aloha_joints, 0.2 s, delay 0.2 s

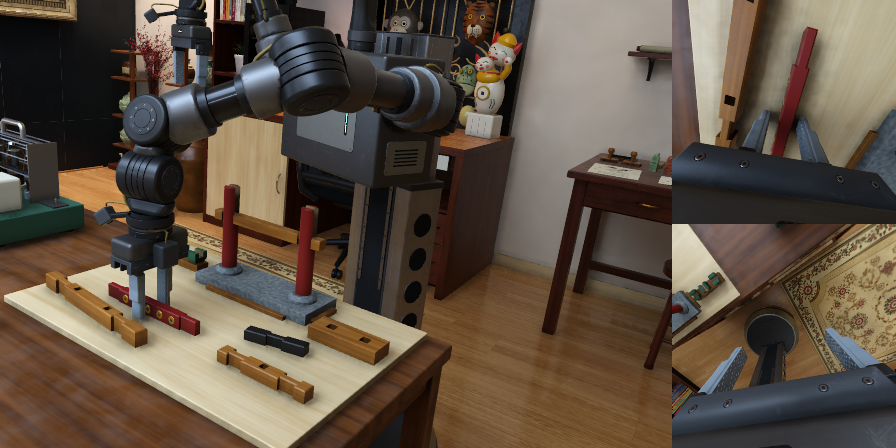R joints 170 22 -143 131 -36 47 -172, 358 -219 1096, 1 0 -100, -1 -100 0, 110. L joints 101 18 -125 76 -62 18 -102, 614 223 789, 0 0 -100, -94 -33 0, 38. Torso joints 625. Camera 922 1043 1209, -60 -74 -30, -79 61 9
[1.770, 0.314, -2.182, 1.320, -1.080, 0.318, -1.781, 0.34, 2.961, 0.382, -2.498, 2.283, -0.637, 0.828, -3.010, 1.00, 0.625]

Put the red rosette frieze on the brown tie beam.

[1.770, 0.314, -2.181, 1.323, -1.080, 0.317, -1.779, 0.02, 2.962, 0.383, -2.498, 2.283, -0.637, 0.828, -3.010, 1.00, 0.625]
